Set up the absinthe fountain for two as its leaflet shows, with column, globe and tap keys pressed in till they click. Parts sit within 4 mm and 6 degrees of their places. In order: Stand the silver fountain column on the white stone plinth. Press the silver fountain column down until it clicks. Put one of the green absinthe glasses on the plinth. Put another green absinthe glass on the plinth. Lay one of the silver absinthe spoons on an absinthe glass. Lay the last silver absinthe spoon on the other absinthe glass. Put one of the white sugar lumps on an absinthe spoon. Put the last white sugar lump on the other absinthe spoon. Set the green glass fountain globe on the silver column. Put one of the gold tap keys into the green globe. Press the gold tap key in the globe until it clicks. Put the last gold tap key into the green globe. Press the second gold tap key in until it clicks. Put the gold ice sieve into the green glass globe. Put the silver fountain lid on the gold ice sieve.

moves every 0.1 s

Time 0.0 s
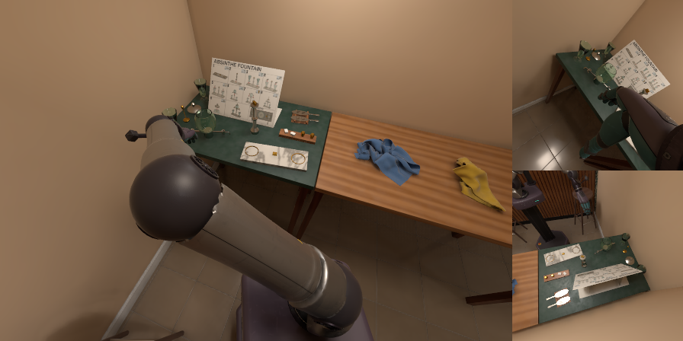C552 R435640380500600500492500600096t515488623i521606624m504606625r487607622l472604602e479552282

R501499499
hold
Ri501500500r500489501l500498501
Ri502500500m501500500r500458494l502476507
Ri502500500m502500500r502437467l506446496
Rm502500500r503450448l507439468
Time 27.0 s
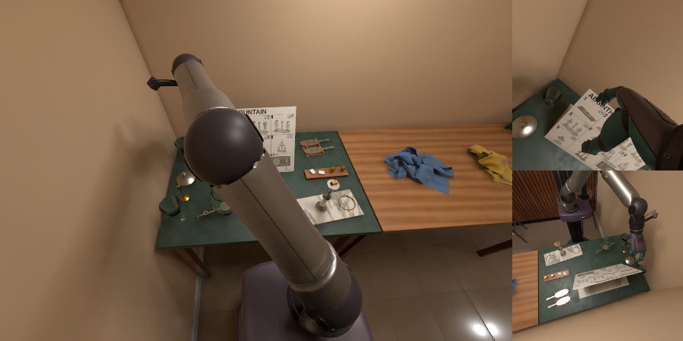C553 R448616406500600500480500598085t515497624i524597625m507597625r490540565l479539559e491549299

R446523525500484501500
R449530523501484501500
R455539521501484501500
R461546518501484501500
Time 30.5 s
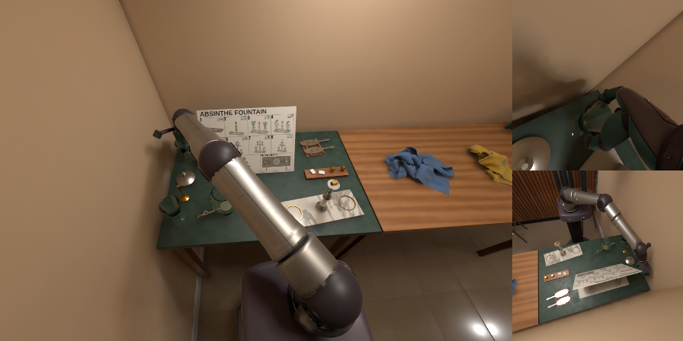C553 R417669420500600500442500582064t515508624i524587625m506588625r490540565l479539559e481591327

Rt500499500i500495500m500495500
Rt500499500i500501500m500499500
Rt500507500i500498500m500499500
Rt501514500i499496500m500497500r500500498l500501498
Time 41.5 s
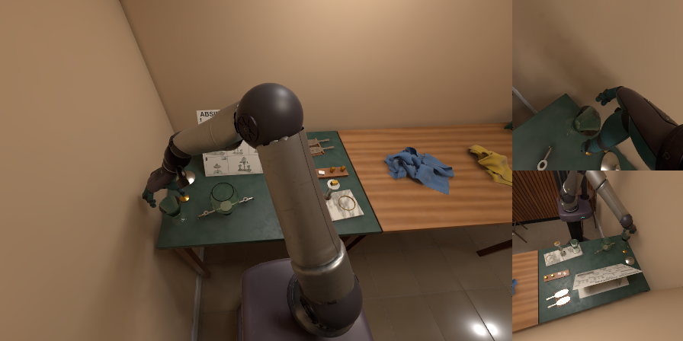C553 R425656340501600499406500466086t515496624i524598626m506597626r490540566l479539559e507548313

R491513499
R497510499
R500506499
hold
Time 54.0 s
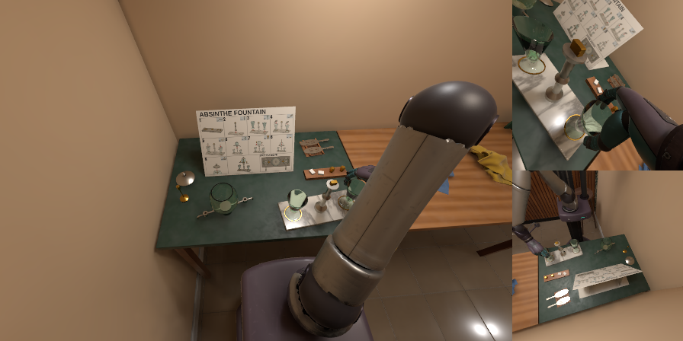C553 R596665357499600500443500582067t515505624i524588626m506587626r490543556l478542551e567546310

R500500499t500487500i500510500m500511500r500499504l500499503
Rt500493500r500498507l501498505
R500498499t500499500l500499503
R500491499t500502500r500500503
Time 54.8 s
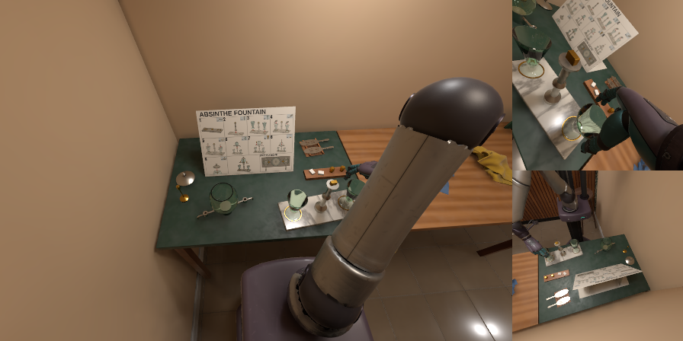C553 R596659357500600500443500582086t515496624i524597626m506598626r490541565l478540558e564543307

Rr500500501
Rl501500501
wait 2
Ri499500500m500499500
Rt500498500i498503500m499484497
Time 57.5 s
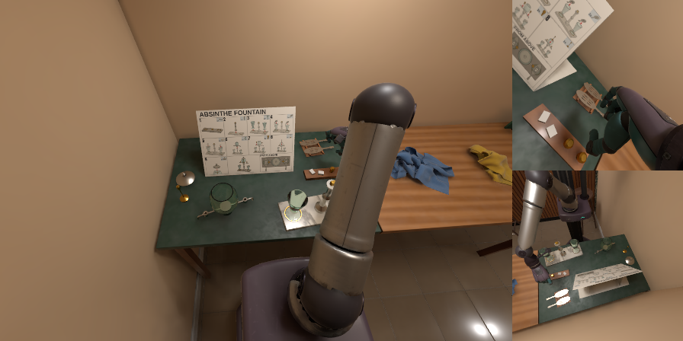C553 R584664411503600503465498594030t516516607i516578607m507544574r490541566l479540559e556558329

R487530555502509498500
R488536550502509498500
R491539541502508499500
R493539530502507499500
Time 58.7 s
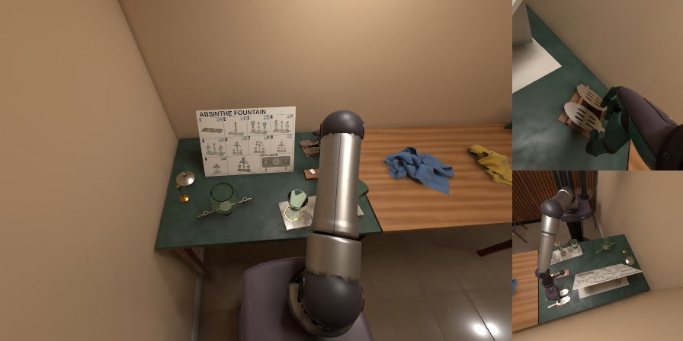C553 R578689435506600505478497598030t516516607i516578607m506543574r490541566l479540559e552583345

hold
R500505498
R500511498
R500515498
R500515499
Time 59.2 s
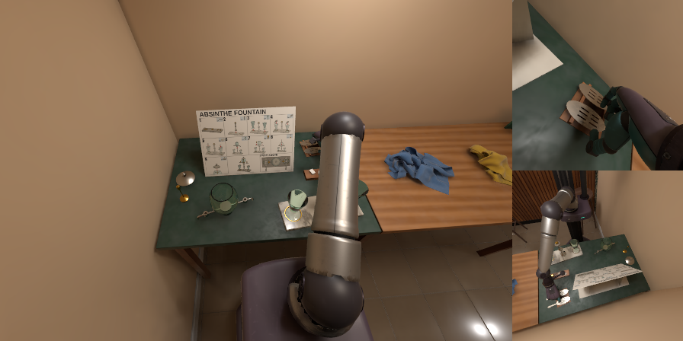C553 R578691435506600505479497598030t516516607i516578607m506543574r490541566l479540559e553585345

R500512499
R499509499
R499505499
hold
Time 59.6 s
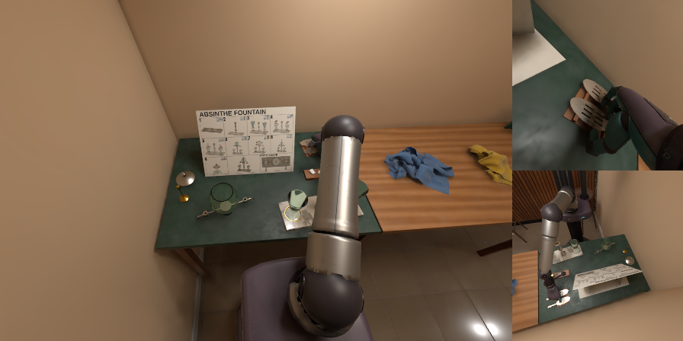C553 R578696435506600505479497598030t516516607i516578607m506543574r490541566l479540559e554587346

R500500499i500500501
hold
hold
hold
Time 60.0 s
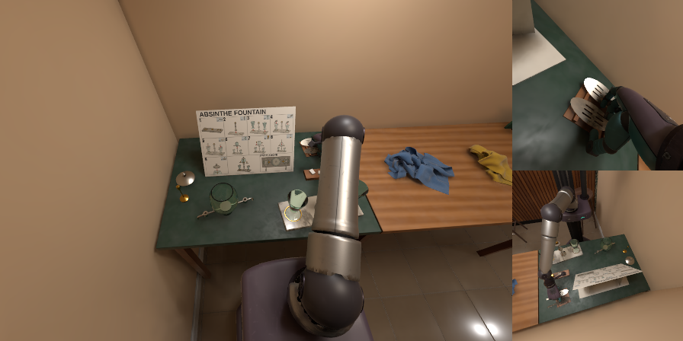C553 R578696435506600505479496598029t516516607i516578607m506543574r490541566l479540559e554588346

Rt501505499i501495500
hold
Ri501495500
Rt500503500i500495500
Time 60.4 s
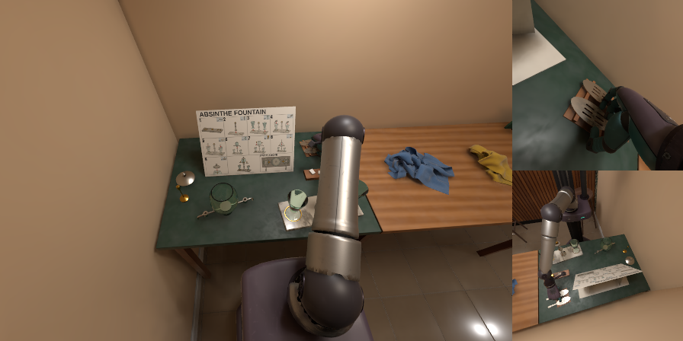C553 R578696435506600505479496598023t517520606i517573607m506543574r490541566l479540559e554588346

Rt500501500i499500500
Rt499500500i500499499m500500499r500500499
Rt500502500i501497499m500500497r500500497l500500498
hold
Rt501503499i501495499m500500497r500500497l500500497
Rt500504499m500500497r500500497
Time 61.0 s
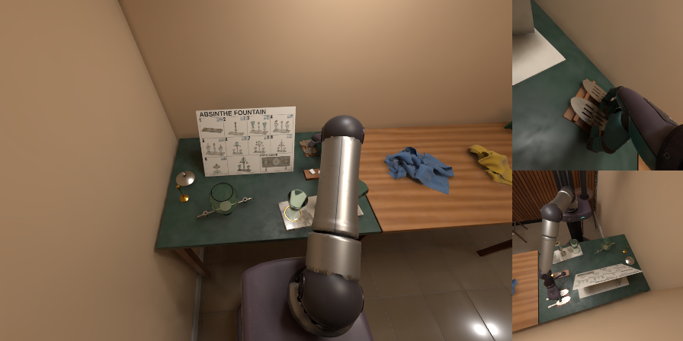C553 R578696435506600505479497598021t516521606i517572607m506544572r490540563l479540557e554588346

Rm500500497l500500498
Rm501500497r500500497l500501498
Rm501500497l500501498
hold
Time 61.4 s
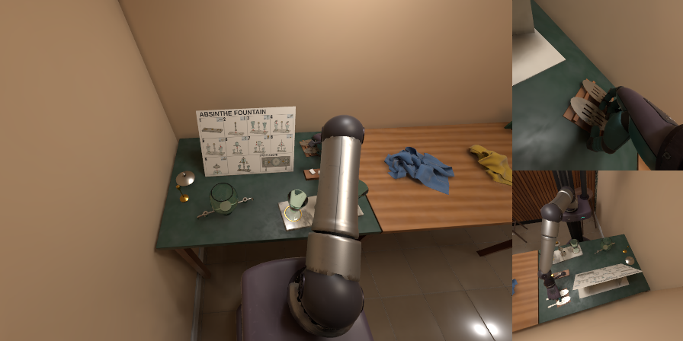C553 R578696435506600505479497598021t516522606i517572607m506544568r490540560l479540554e554588346

R500498499m500500497r499501498l500501498
R500492499
R500486499500501500500
R500480499
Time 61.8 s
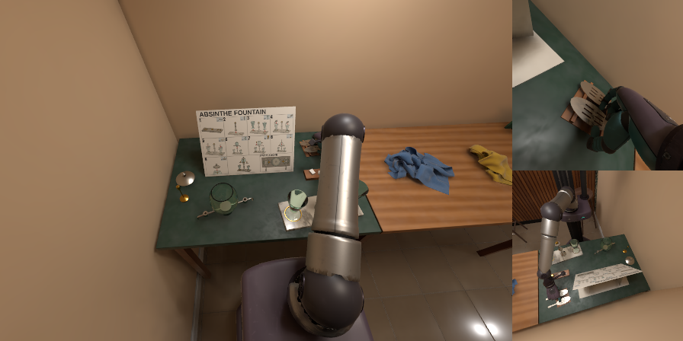C553 R579693435506600505479497598020t516522606i517571607m507544564r490541558l478541552e554586346

R500474497500504500500
R501464494501506500500
R502457490500511500500e479468489
R503454484500516500500e472464486
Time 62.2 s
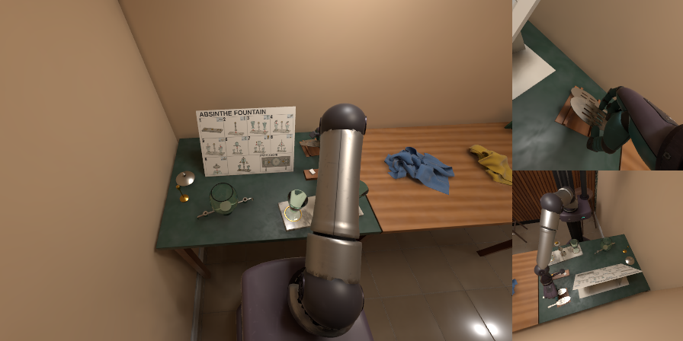C553 R579681432506600505488496599020t516522606i517571607m507544564r490541558l478541552e550577343

R504457479500520500500e466465484
R505460473500522500500
R507465469500523500500
R508468465500523500500
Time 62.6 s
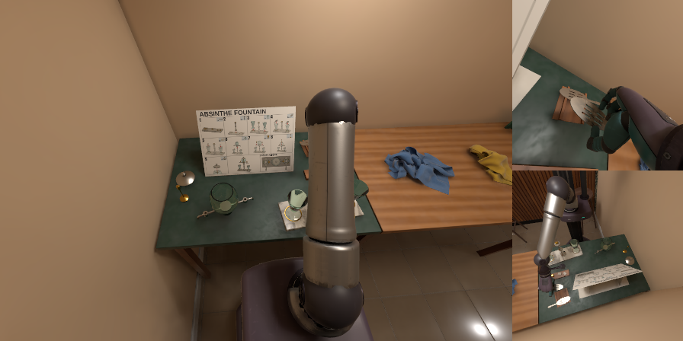C553 R581667423507600503515496599020t516522606i517571607m507544564r490541558l478541552e539564336

R509472462499523500500
R509476460499523500500t501503499i500496499m500501500r500501499
R510480458499523500500
R510483457500523500500
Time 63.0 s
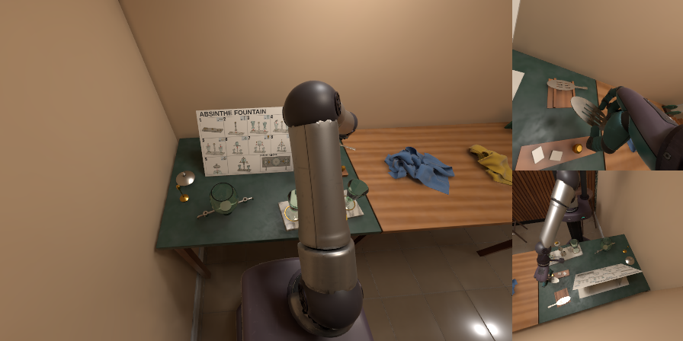C553 R584658409507600501542496591021t517522606i517571608m507544564r490542557l478541552e526557329

R511485456500523500500
R511487455499523499500e454506491
R511489454499523499500e453511494
R510491454499523499500e455515495
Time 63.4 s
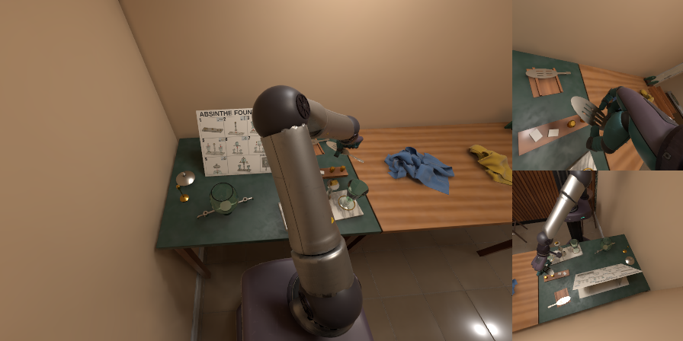C553 R588654394507600499566496575021t517522606i517571608m507545564r490542557l478541552e512556325

R511492454499523500500e459517496
R511493454499522500500e462521497
R512494454499522500500
R511495454499523500500
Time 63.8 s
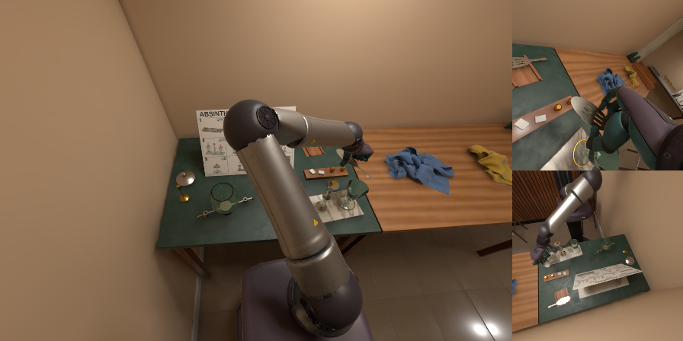C553 R591652379507600497582496557021t517522606i517571608m507545564r490542557l478541552e499562323

R512498454499523500500
R512500454499523500500
R511505455499520500500
R510510458499516500500
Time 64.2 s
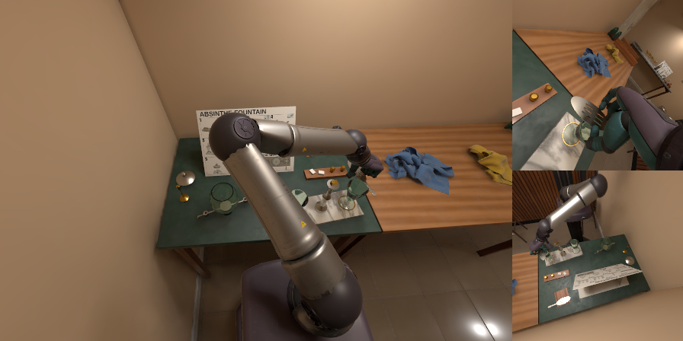C553 R595652363505600495595497532021t517522606i517571608m507545564r490542557l478541552e491569324

R508514466500511500500e496512506
R506516478500507500500e499509507
R504514488
R503511494499502500500
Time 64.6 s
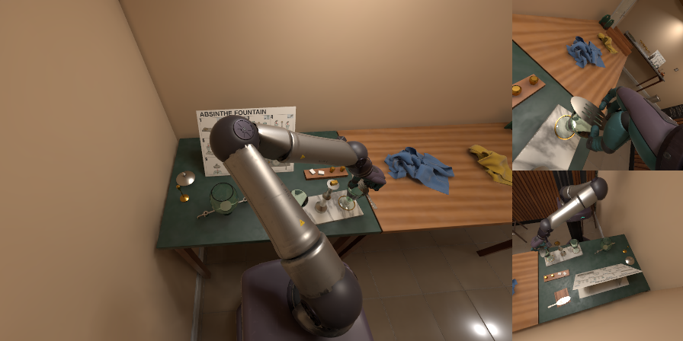C553 R597658354505600494598497522021t517522606i517571608m507545564r490542557l478541552e491572325

R502507497
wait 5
R501500499
hold
R502500499
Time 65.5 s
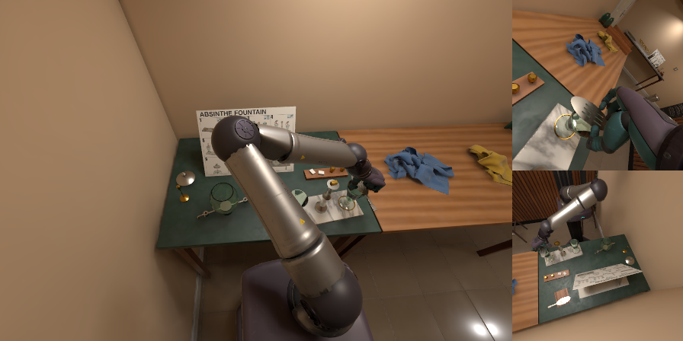C553 R598659354505600493598497521021t517522606i517571608m507545564r490542557l478541552e491573327

hold
hold
hold
R500502499500499499500
R500504498500498498500
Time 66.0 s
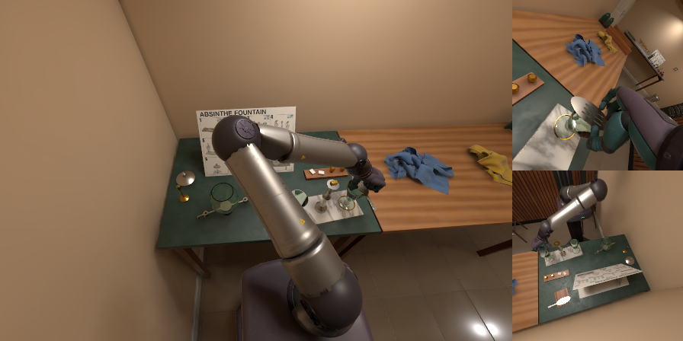C553 R598659354505600493598496522021t517522606i517571608m507545564r490542557l478541552e491573327

R500506498
R500507498500498499500
R501508499
R501508499
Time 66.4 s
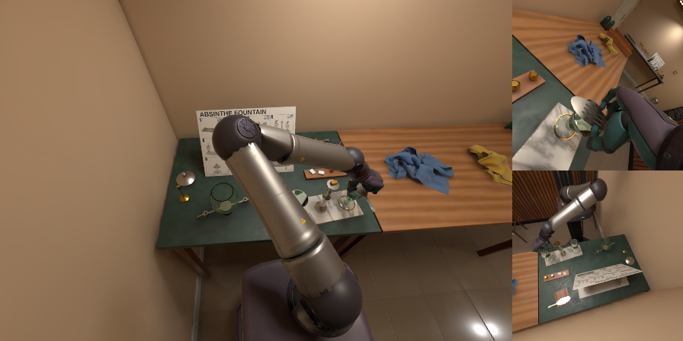C553 R598661354507600493597495524021t517522606i517571608m507545564r490542557l478541552e492572327

R501505499
hold
hold
hold
Rt500501500i501498500
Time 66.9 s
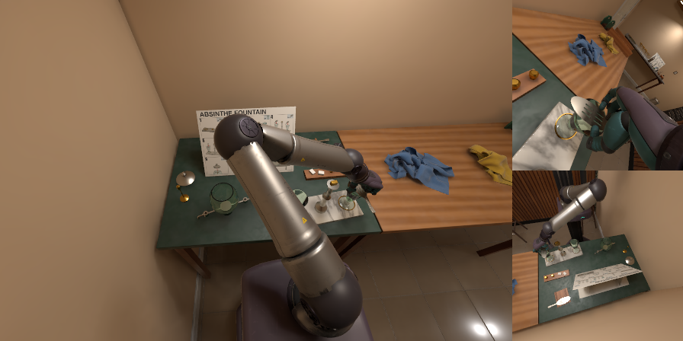C553 R598663354507600493597495524021t517522606i517571608m507545564r490542557l478541552e492572327

Rt500499500i500499500
Rt500498500i500502500
Rt498496500i499505500
Rt499495501i499506500m500500502r500500501l500499501
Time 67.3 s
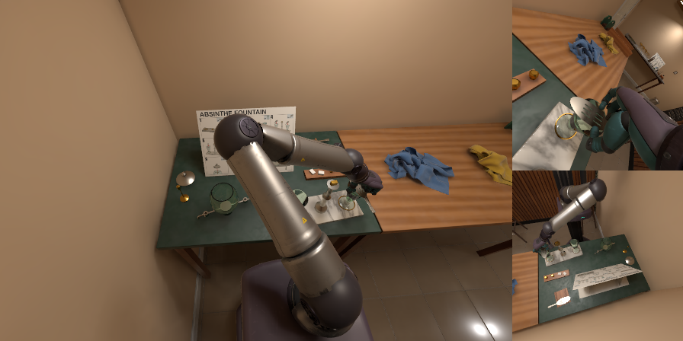C553 R598663354507600493597495524024t517520606i517573608m507545564r490542557l478541552e492572327

Rm500499505r500500502l500499504
Rt500498500m500500506r500498506l500500503
Rt499499500m500499505l500500503
R501496499r500499503
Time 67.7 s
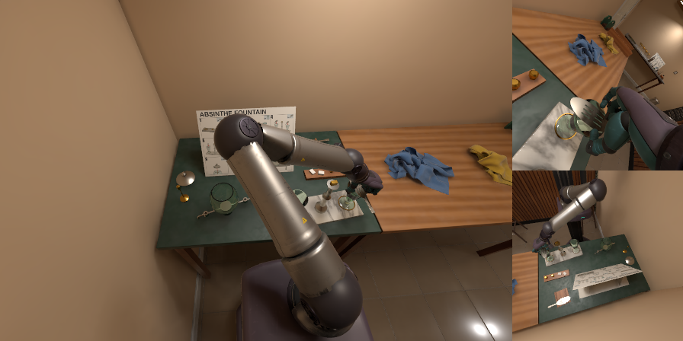C553 R598663354507600493597495524029t516517607i516577608m507544570r490540562l478541556e492572327

R501487499t500499500r500500501
R499478504500499500500r500500501
R498471512500497500500t501500500m500500501r500500502l501500501
R494473525500492500500m500500502r500500502
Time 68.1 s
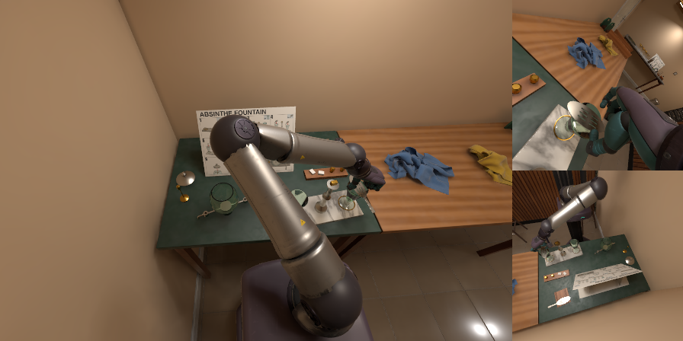C553 R597658355507600494597495525029t516516607i516577608m507543572r490540563l478541556e490571325

R492481540500486500500r500500502l500500501e501493495
R490491549500481501500l500499501e509489499
R489498551500479501500m500500501e517485501
R489503550501478501500e524480502
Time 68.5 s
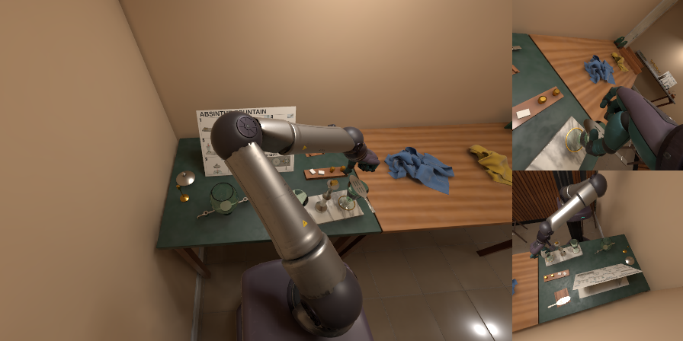C553 R594652371508600494590496544029t516516607i516577608m507543574r490540566l478540558e493568324

R489505549501477500500l501500501
R490507549501477500500
R490509548501477500500
R490510548501477501500l500499501
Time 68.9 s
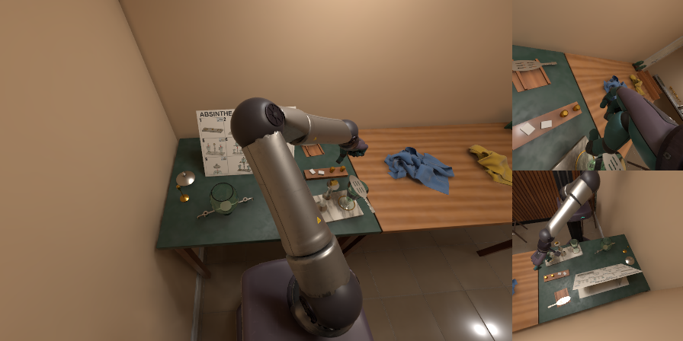C553 R590655389509600497574496567029t516516607i516577608m507543574r490540566l479540559e504562326

R489511548501477501500
R489511548501476501500e541495511
R489511548501477500500e541500513
R490512547501477500500e541505515
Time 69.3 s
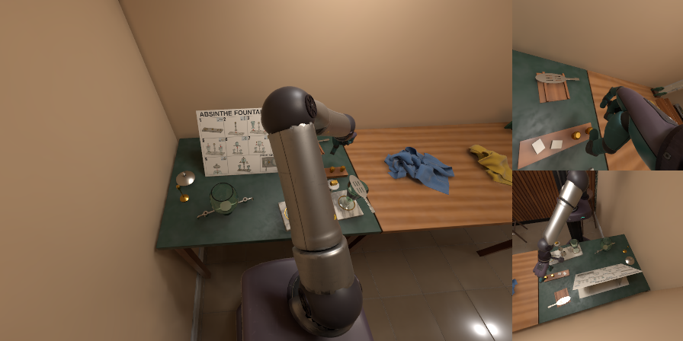C553 R585659407509600499551496586029t516516607i516577608m507543574r490540566l478539560e518559330

R490514547501477500500
R490516546501477501500
R490518546500477501500
R490520545500477501500
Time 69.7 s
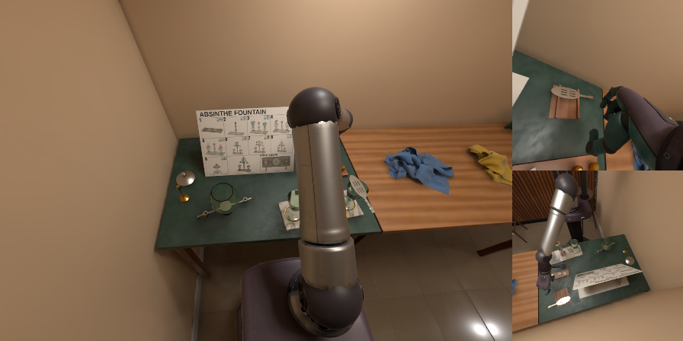C553 R582664424508600501525496597029t516516607i516577608m507543574r490540566l478539560e531564336

R490523544501476501500
R491526542501477501500
R492530540501477501500e529547522
R492534535500480501500
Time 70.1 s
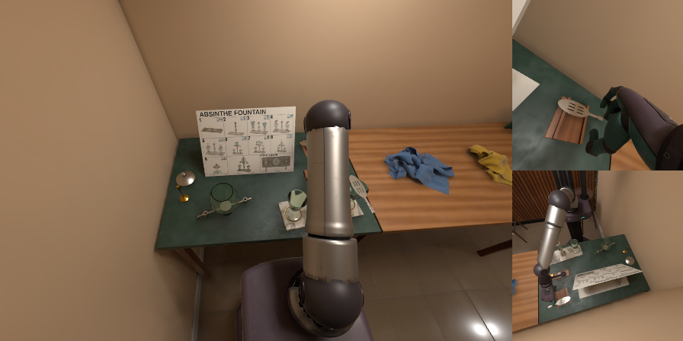C553 R578673439507600503497497600029t516516607i516577608m507543574r490540566l478539560e542577344

R493537528501483500500
R495534519501488500500
R498529510
R499521504500497501500
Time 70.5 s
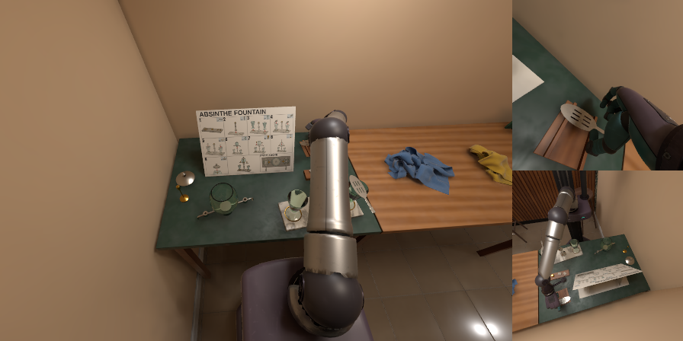C553 R576684447507600505481497598029t516516607i516577608m507543574r490540566l478539560e548592348

R499514501
R499507500
hold
hold
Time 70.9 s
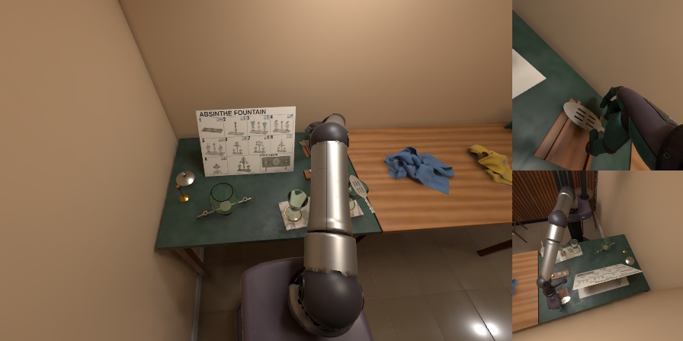C553 R576689448506600504479497598029t516516607i516577608m507543574r490540566l478539560e549596349

hold
hold
hold
R500499498
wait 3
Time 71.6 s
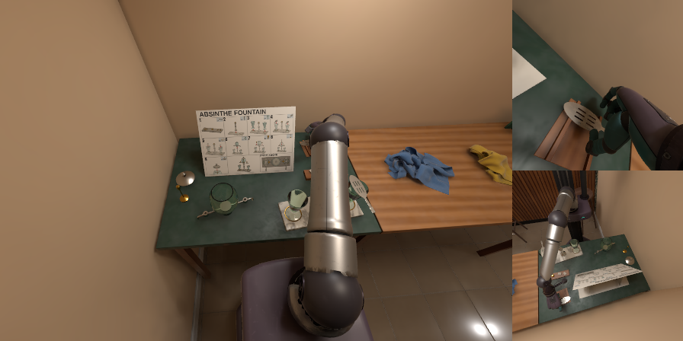C553 R576689448506600505479497598029t516516607i516577608m507543574r490540566l478539560e549595349

R499505499501499499500
R498510499
R498515498
R499515499
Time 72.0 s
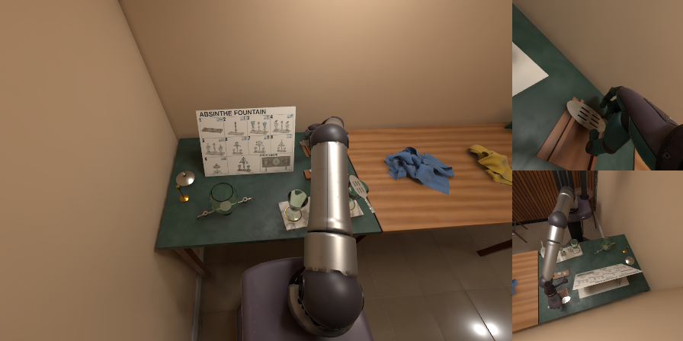C553 R575692448506600505479496598029t516516607i516577608m507543574r490540566l478539560e550597349

R500513499
R500509499
hold
hold
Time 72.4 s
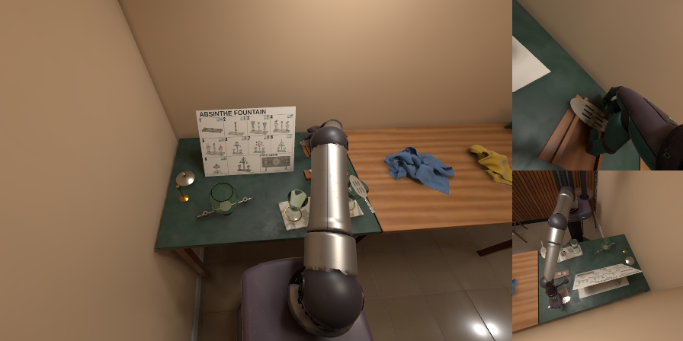C553 R575696448507600506479496598029t516516607i516577608m507543574r490540566l478539560e550600350

hold
Rt501505500i501495500
hold
Rt501505500i501495500
Ri500495500
Rt499498499i500499499
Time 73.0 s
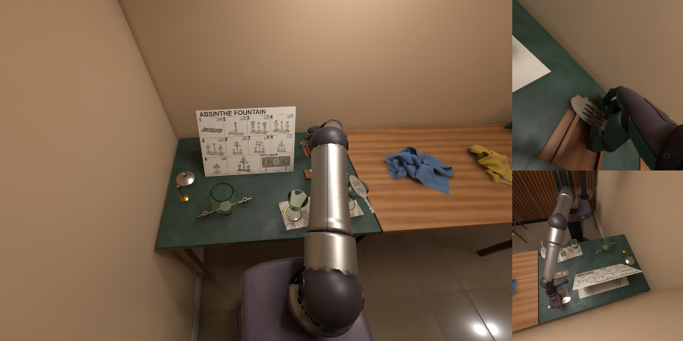C553 R575696448507600505479496598022t517521607i517573608m507543574r490540566l478539560e550600350

Rt499500499i500497499m500500499r500500499l501500499
Rt500502499m500500497r500500497l501500497
Rt500503499i500497499
Rt501504499i501496499m500500497r500500497l501500497
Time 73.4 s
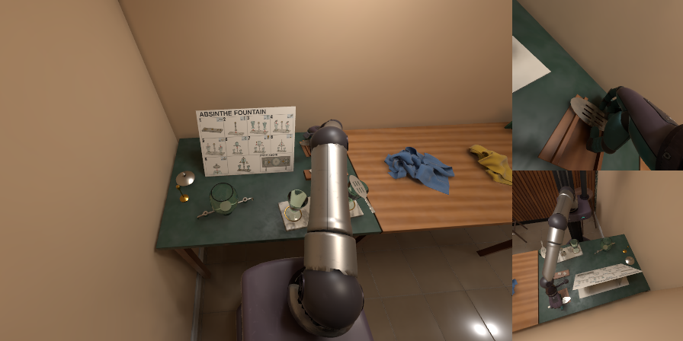C553 R575696448507600506479496598021t517521606i517571607m507543572r490540564l479539557e550600350

Ri501495499m500500497r500500497l501500497
Rt500503500m500500497
Rm500500497r500500497l500501498
R500500499m500500497r500501498
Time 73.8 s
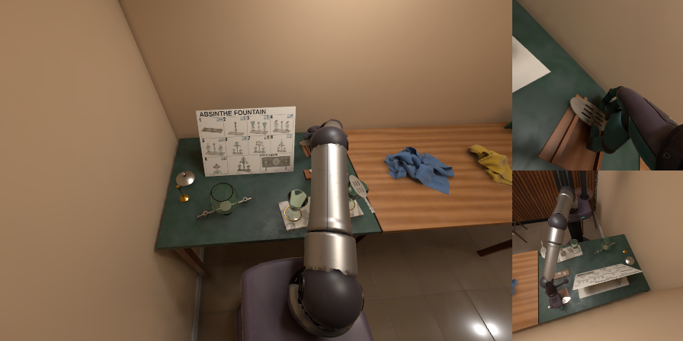C553 R575696448507600506479496598021t517521606i517571608m507543568r490540561l479539555e550600350

R500495499
R500490499m500501498r500501499l500501499
R500483499
R500476498500501500500
